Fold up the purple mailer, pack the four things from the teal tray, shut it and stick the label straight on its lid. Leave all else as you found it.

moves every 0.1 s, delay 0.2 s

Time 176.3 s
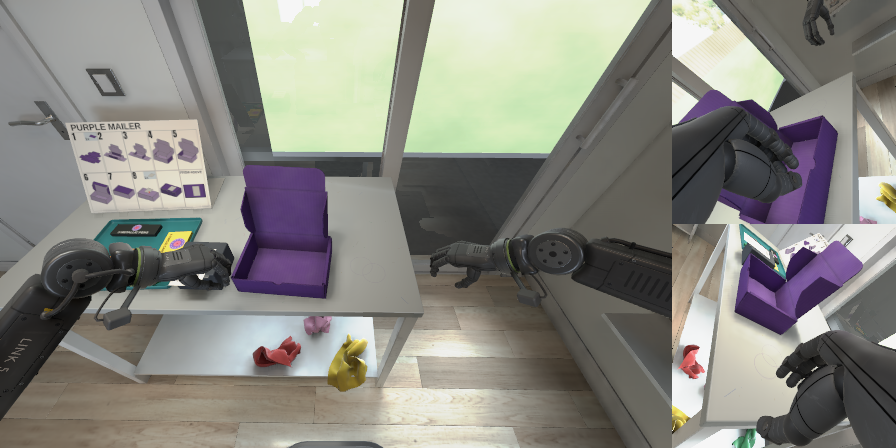C545 R562621328488599508416486553040t513513604i518566605m503565605r489566602l477567592e627560255 L444610318521597514420525446003t513468604i518453605m503452605r489453602l477450592e385601240 E500545

hold
Li500499500
Lt499509502i500488502m500495502r500498500
Lt499530502i500466500m499477503r500487502l498495501
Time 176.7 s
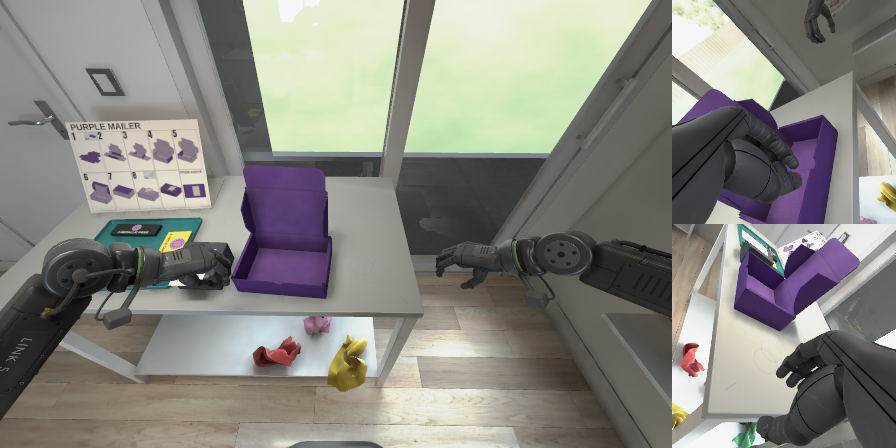C545 R563621328488599508417486553040t513513604i518566605m503565605r489566602l477567592e628560254 L444610318521597514420525446003t513468604i518453605m503452605r489453602l477450592e385601239 E500545

Lt499548494i500451492m500455496r499464500l495479500
Lt499549487i500451484m500447487r500452493l495459491
Lt500536482r501452485l499454480
Li500484490r501471486l501468482
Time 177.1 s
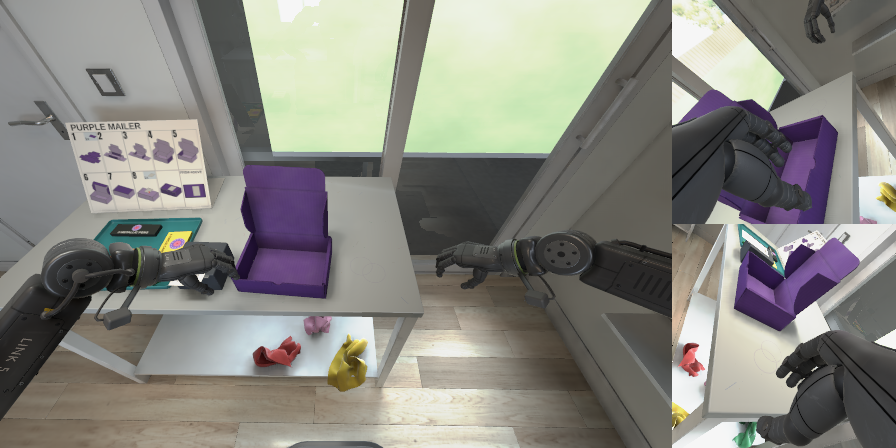C545 R563621328488599508417486553040t513513604i518566605m503565605r489566602l477567592e627560254 L444610318521597514420525446056t512495607i518422606m503430608r489438604l475444593e385601240 E500545

Lm500491493l501483486
Lt501503497r500494495l501493492
B500501500
B503508500
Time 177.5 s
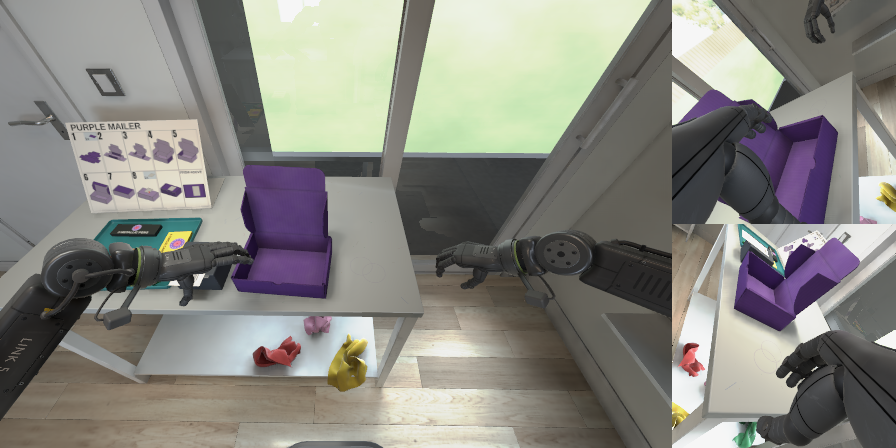C545 R563621328488599508417486553040t513513604i518566605m503565605r489566602l477567592e627560254 L444610318521597514420525446081t512530590i518390591m503392594r489392590l473398574e385601240 E500545

B507520500
B511533499
B514544499
B517553499
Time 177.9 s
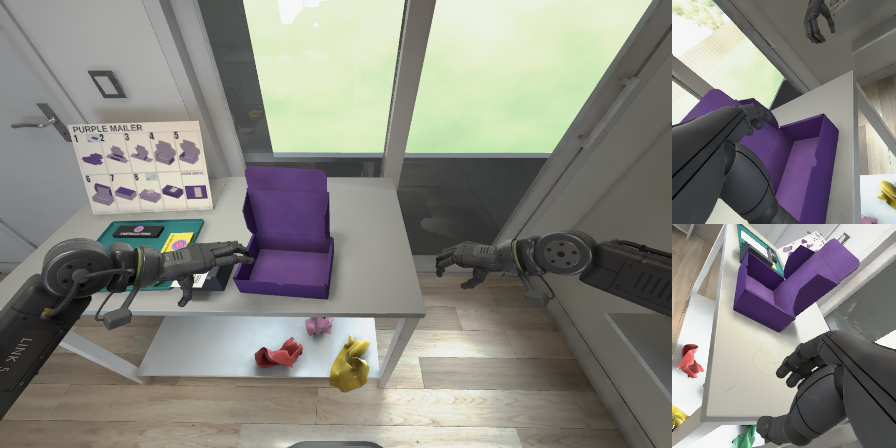C545 R562622328488599508417485553040t513513604i518566605m503565605r489566602l477567592e625560255 L443610318521597514419525446081t513531589i518390590m503389591r489389588l475396571e383601240 E500545

B519558499
B519559499
B518556500
B517551500
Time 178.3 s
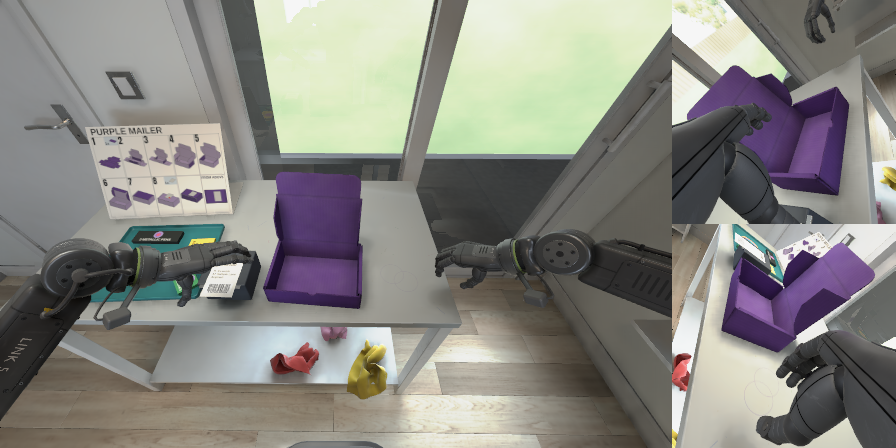C545 R563621328489599508417486553040t513513604i518566605m503565605r489566602l477567592e627560255 L444611318521597514420525446081t513531589i518390590m503389591r489389588l474396571e385601240 E500545

B514543499
B510532499
B506518500
hold
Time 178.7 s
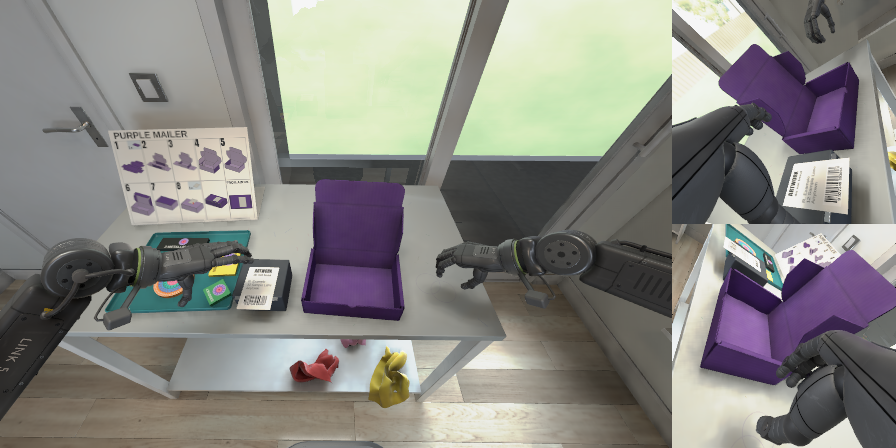C545 R564621328489599508417486553040t513513604i518566605m503565605r489566602l477567592e629560254 L444611318522597513420526446081t513531589i518390590m503389591r489389588l474396571e386601239 E500545

hold
hold
hold
hold
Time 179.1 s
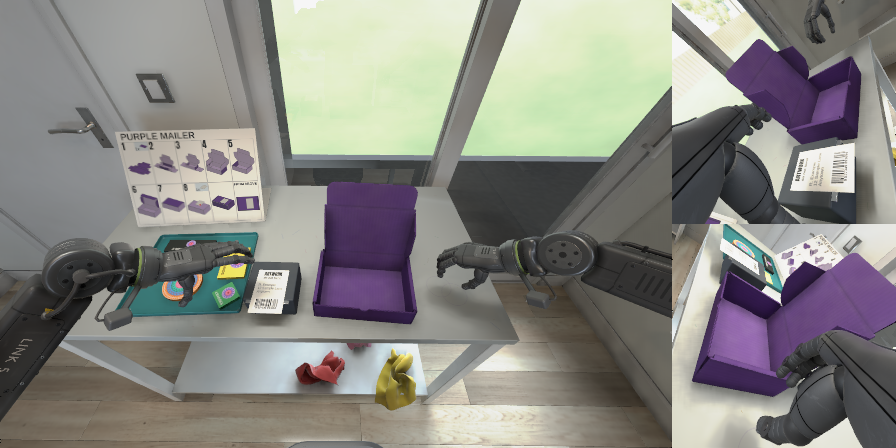C545 R564621328488599508417486553040t513513604i518566605m503565605r489566602l477567592e628560254 L444610318521597514419525446081t513531589i518390590m503389591r489389588l474396571e385601240 E500545

hold
hold
hold
hold
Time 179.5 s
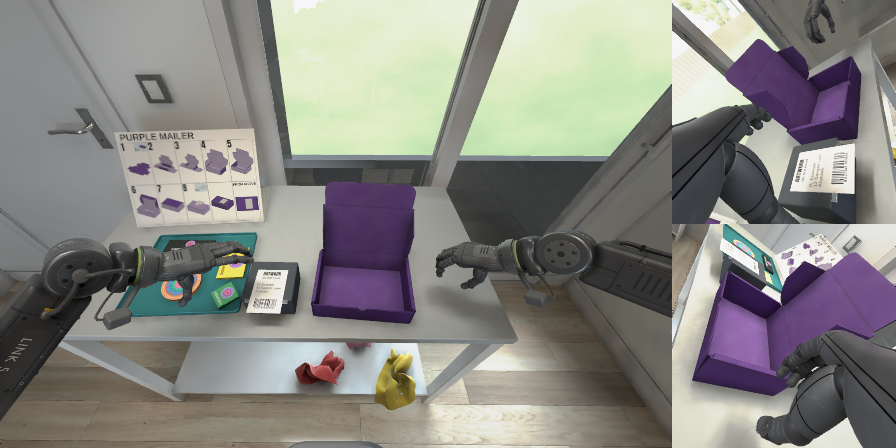C545 R563621328489599508417486553040t513513604i518566605m503565605r489566602l477567592e628560254 L444611318521597513420525446081t513531589i518390590m503389591r489389588l474396571e385601240 E500545

L501499499500501499500
L504497500501503498500e499499503
L509494500503506495500e499498504
L515490501506510491500e498497505
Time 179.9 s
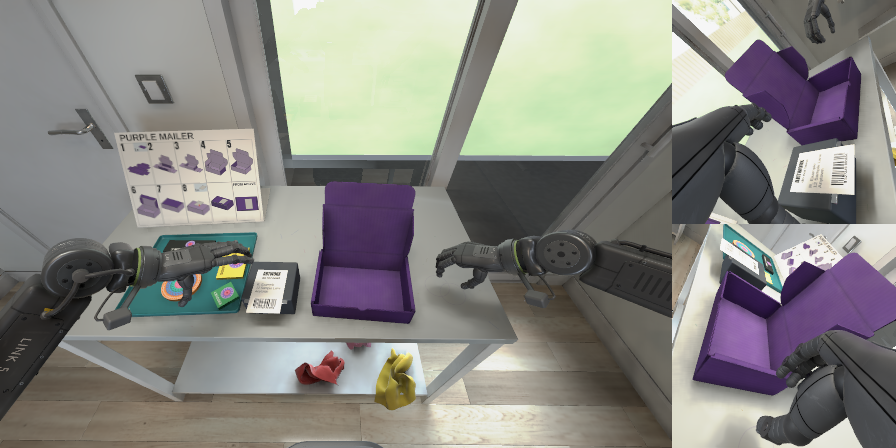C545 R563621328488599508417486553040t513513604i518566605m503565605r489566602l477567592e627560254 L444610318522597513419525446081t513531589i518390590m503389591r489389588l474396571e385601240 E500545

L520486501508512487500e498496506
L523480503511514483500e497494509
L524475506513513479500e496492510
L523470511514511476500e496491512
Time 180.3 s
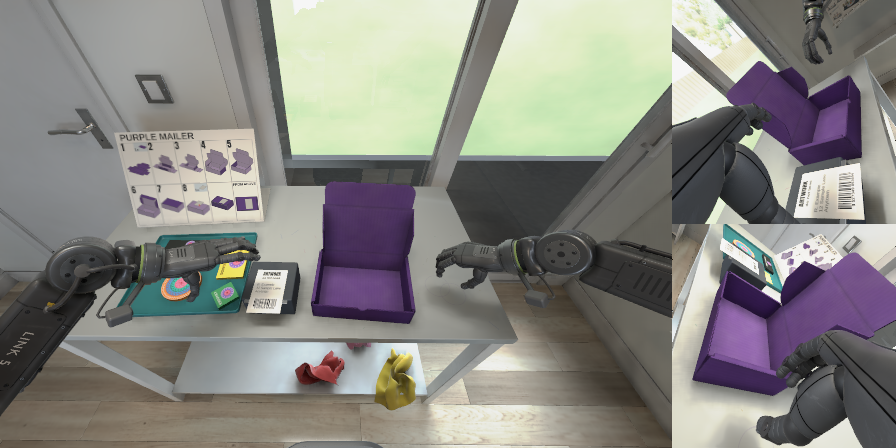C545 R563621328488599508417486553040t513513604i518566605m503565605r489566602l477567592e627560254 L449607319532593516417536457081t513531589i518390590m503389591r489389587l474396571e384600241 E500545

L519465517515506473500e496491513
L512463525516500472500e495489513
L502464534515492472500e495488513
L490469544513484475500e495486513
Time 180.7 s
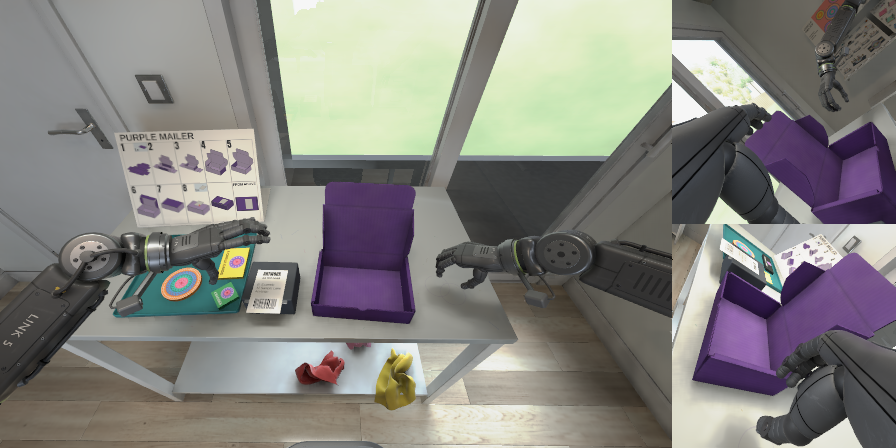C545 R563621328488599508417486553040t513513604i518566605m503565605r489566602l477567592e627560254 L458597323558578524426563476081t513531589i518390590m503389591r489389587l474396571e383597245 E500545

L478478553509476479500e495486512
L465491561504469485500e495485511
L454508563498464492500e494484510
L444525561491461500500e494483509
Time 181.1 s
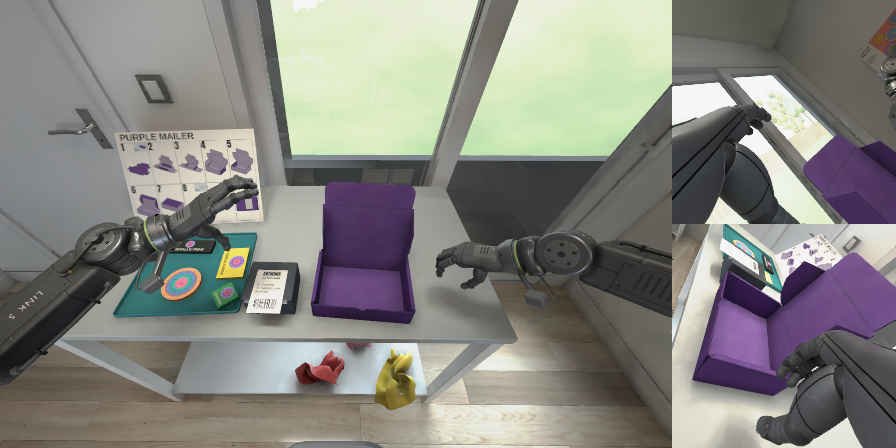C545 R563621328488599508417486553040t513513604i518566605m503565605r489566602l477567592e627560254 L457584338573551545452585480081t513531589i518390590m503389591r489389587l474396571e381592250 E500545

L436542553484461508500e494482507
L432555540478464514500e494482505
L431565524473470518500e495484504
L434569508469476520500e495484503
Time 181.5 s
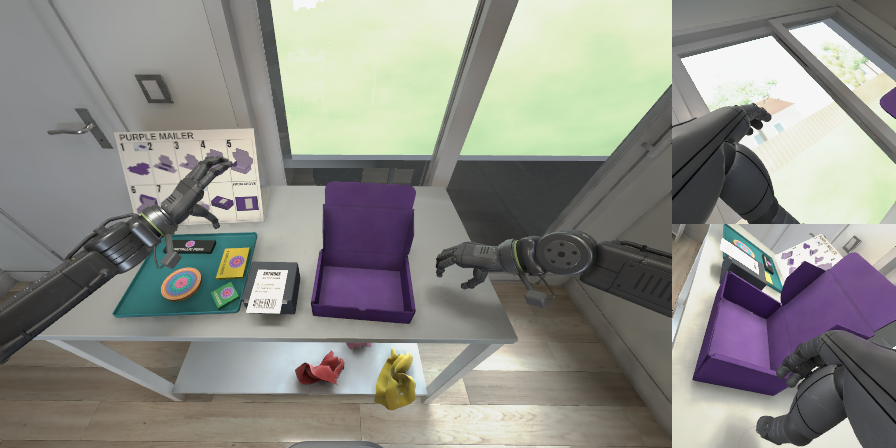C545 R563621328488599508417486553040t513513604i518566605m503565605r489566602l477567592e627560254 L438591360550553568470585456081t513531589i518390590m503389591r489389587l474396571e379586253 E500545

L440568492466483520500e495484502
L448562480465490518500e495484500
L456554471467495514500e496487500
L465544466469499510500
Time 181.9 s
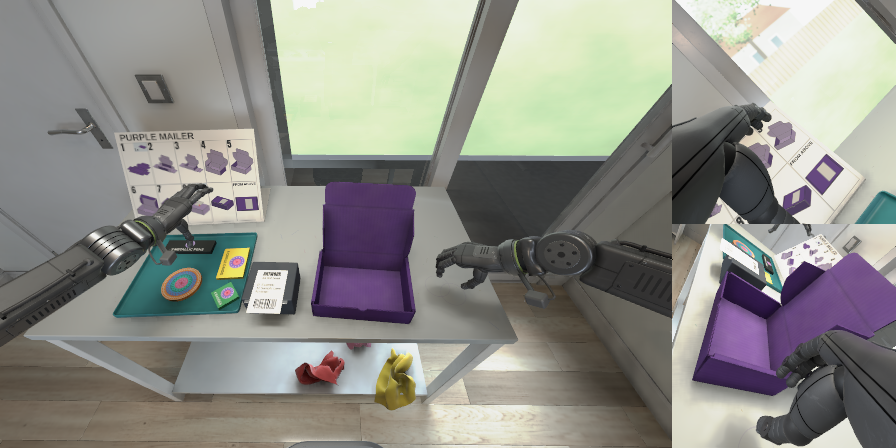C545 R563621328488599508417486553040t513513604i518566605m503565605r489566602l477567592e628560254 L414616366515583554473556422081t513531589i518390590m503389590r489389587l474396571e377580254 E500545

L474535466473502507500
L481526468477504504500
L487518473482505502500
L491511479487504500500e499495501
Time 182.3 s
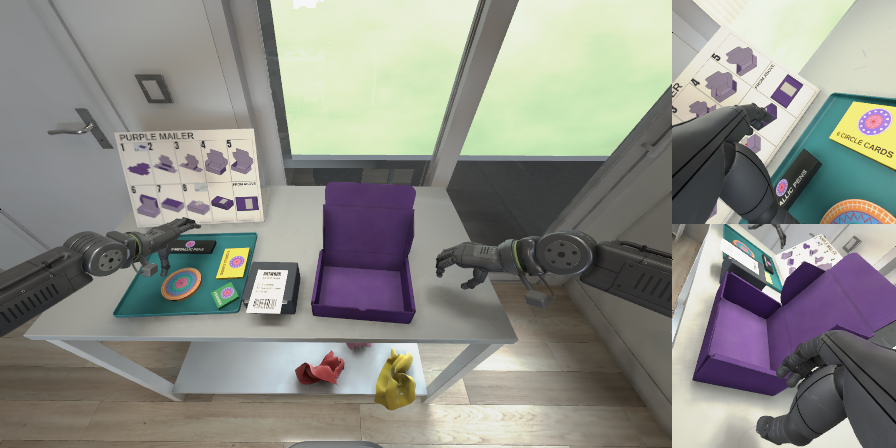C545 R563621328488599508417486553040t513513604i518566605m503565605r489566602l477567592e628560254 L400634354501598520471519406081t513531589i518390590m503389590r489389587l474396571e375575254 E500545

L495506486492503500500e499495501
L497503492
L499501496498500500500
hold
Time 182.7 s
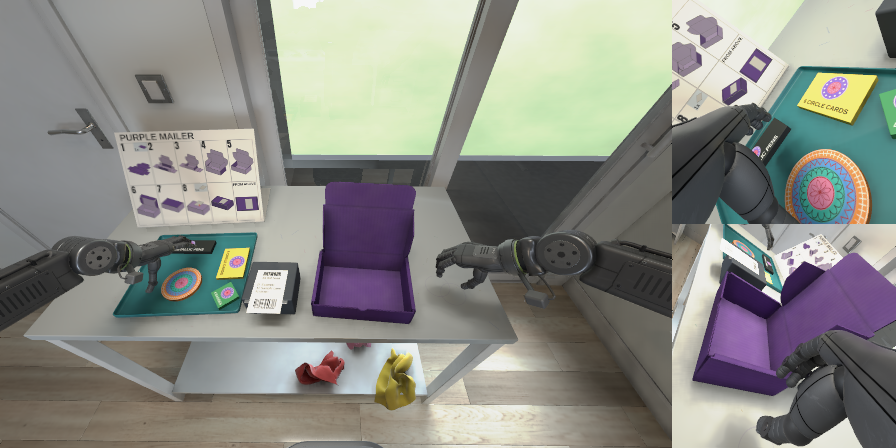C545 R563621328488599508417486553040t513513604i518566605m503565605r489566602l477567592e628560254 L396639345500600502466502406081t513531589i518390590m503389590r489389587l474396571e375573253 E500545

hold
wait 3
L500498498
hold
hold
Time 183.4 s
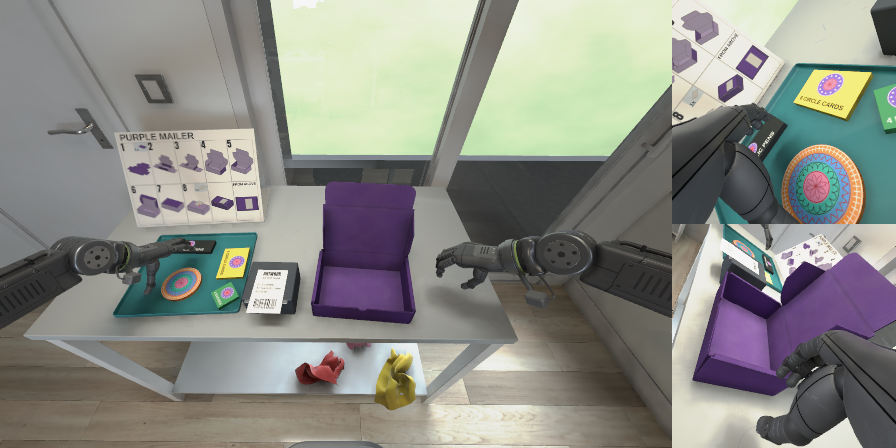C545 R563621328488599508417486553040t513513604i518566605m503565605r489566602l477567592e628560254 L396639345500600500466500406081t513531589i518390590m503389590r489389587l474396571e375573253 E500545

hold
L501511499t500499501i500503502m500502501r500501501l501502502
L501523498t500496504i500507505m500505504r500505504l502505505
L501531498t500496505
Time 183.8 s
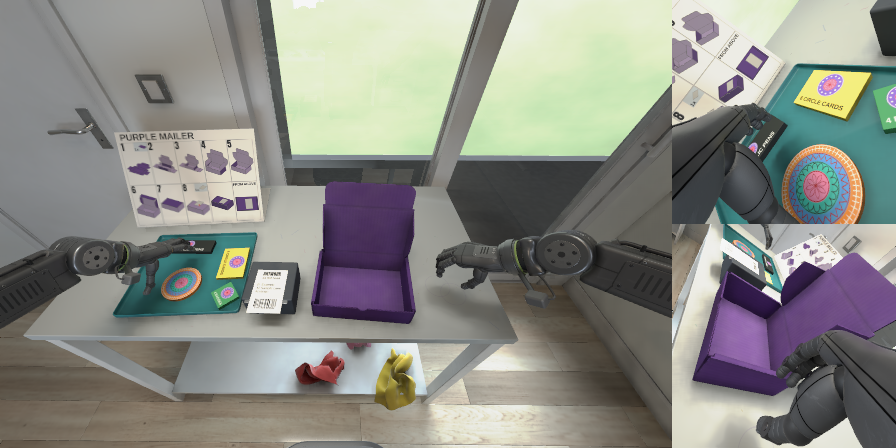C545 R563621328488599508417486553040t513513604i518566605m503565605r489566602l477567592e628560254 L396639344500600500466500406081t513531589i518390590m503389591r489389587l475396571e374573253 E500545

L501531497500501500500t500496504i500505504m500505504r500505504
L500526498m500505504r500504504l500499499
L501521498t500498501
L500512499t500498502
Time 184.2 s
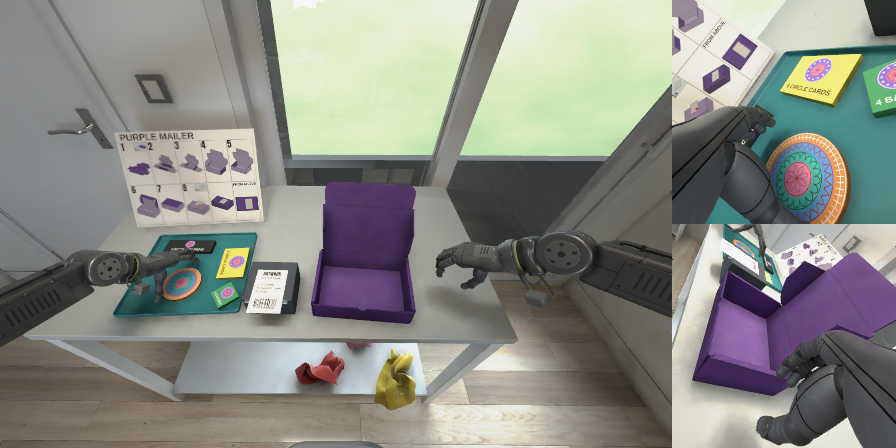C545 R563621328488599508417486553040t513513604i518566605m503565605r489566602l477567592e628560254 L396650344500600500465500406081t513527594i518397595m503395595r489394592l477403578e376577255 E500545

Lt500499500i500502501
Lt500494503i500505502m500502500
Lt500499500i500501500m501500500
Lt500496503i500502501m500501501
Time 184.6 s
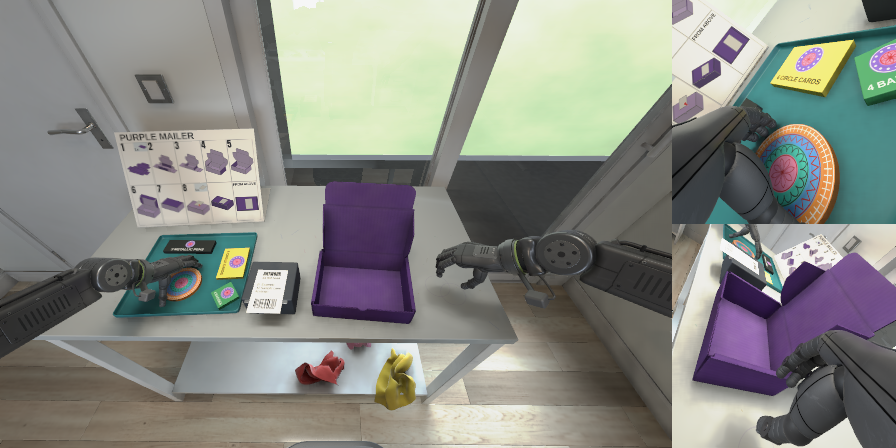C545 R563621328488599508417486553040t513513604i518566605m503565605r489566602l477567592e628560254 L396654344500600500465500406081t513525595i518398596m503398597r489396594l476402577e377579256 E500545

Lt500503499i500499500r500504502l500502502
Lt500498502i500506504m500507505r500510506l500507506
Lt500492505i500510507m500512507r500513507l500510508
Lt500490506r500505503l500504503
L500500499t500491505i500505503m500506503r500505503l500504503
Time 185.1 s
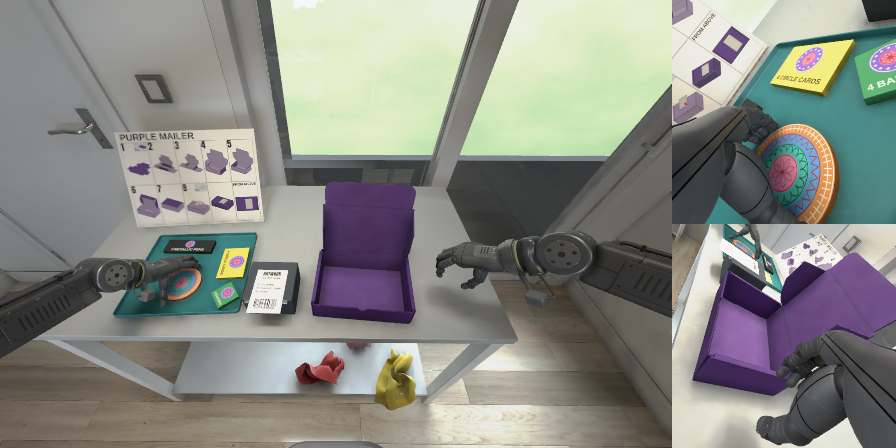C545 R563621328488599508417486553040t513513604i518566605m503565605r489566602l477567592e628560254 L396654344500600500465500406081t513523597i518401598m503400599r489400597l476404580e377579256 E500545

Lt500498501i500503501m500501500r500505501l500504502
Lt500498500i500505502m500501500
hold
Lt500492502i499511503m500508502l500502502
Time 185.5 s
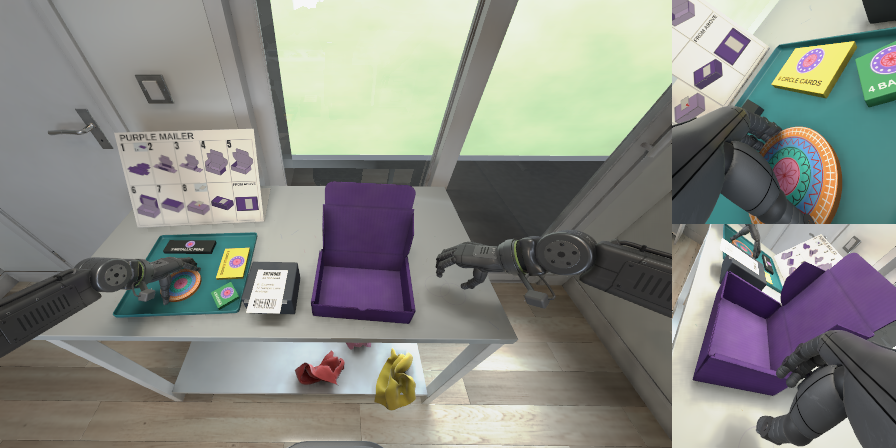C545 R563621328488599508417486553040t513513604i518566605m503565605r489566602l477567592e627560254 L396654344500600500465500406081t512517601i518407603m503406604r489409602l477412586e377579256 E500545

Lt500489503r500502501l500504502
Lt500488503i499511503m500508502r500503501
Lt499488503
L500500498t499487503i500513504m500508502r501504501
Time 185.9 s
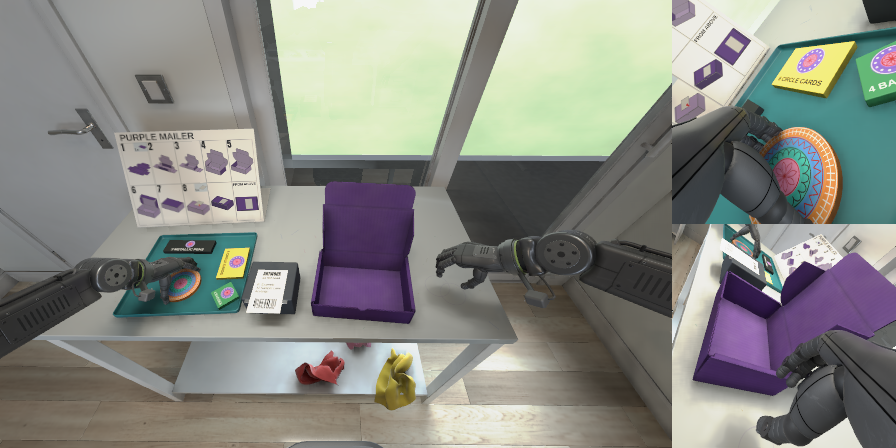C545 R563621328488599508417486553040t513513604i518566605m503565605r489566602l477567592e627560254 L396654344500600501465501406081t513515601i518409603m503407604r489411601l477416587e377579256 E500545

L500496498
L500488499
L500473499
L502459499t497487503
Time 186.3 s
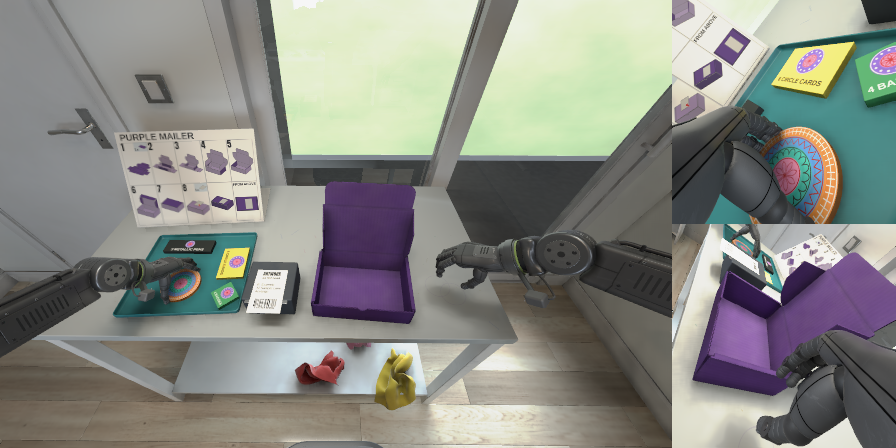C545 R563621328488599508417486553040t513513604i518566605m503565605r489566602l477567592e628560254 L396653344500600500465500406081t514515601i518409603m503408604r489411602l477418588e377579255 E500545

L508450497
L519451494
L535461489
L549474485
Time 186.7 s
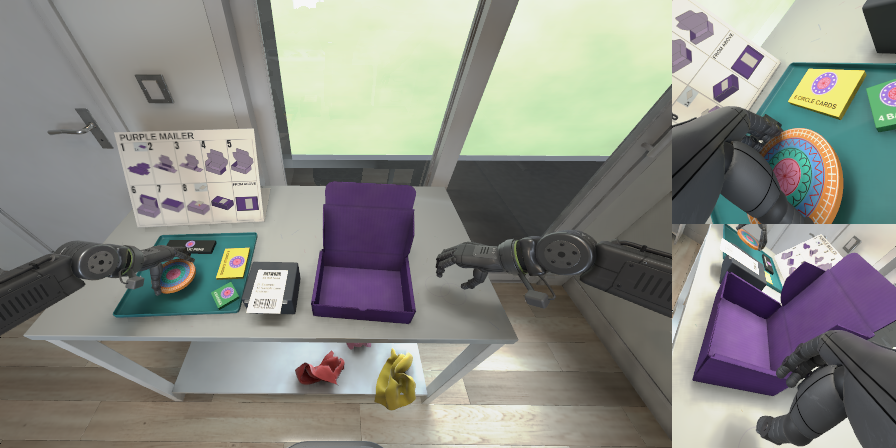C545 R563621328488599508417486553040t513513604i518566605m503565605r489566602l477567592e628560254 L397639343500600500465500406081t513515601i519409604m503408605r489411602l477418588e375573253 E500545

L559484483500501500500
L563488482
L564490482500501499500t499487503i498511503m501506501
L564490482500501499500
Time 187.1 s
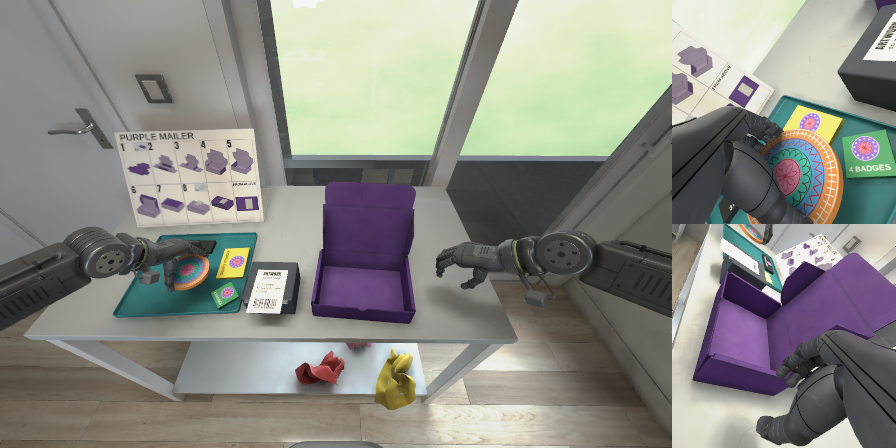C545 R563621328488599508417486553040t513513604i518566605m503565605r489566602l477567592e628560254 L415630339499600500464500407081t512515601i519410604m503409605r489411602l477418588e373570251 E500545

L564490482e510517521
L563490482
L563491482
L564493484500501499500
